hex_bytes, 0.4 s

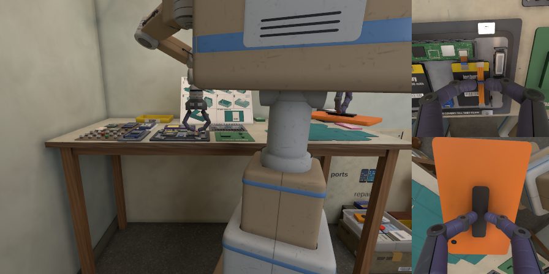R 489 90 754, 0 100 0, -80 0 -60, 10, tips 0 -13 144, 0 14 145. L -40 209 902, 0 100 0, 100 0 0, 11, tips 0 14 130, 0 -13 130. Base. Camera 1029, 0 25 97, 100 -1 0

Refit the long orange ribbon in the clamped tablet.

800800800800800800FFF800800800800800800800800800800800800FFF8007E07E980083D7DE800800800
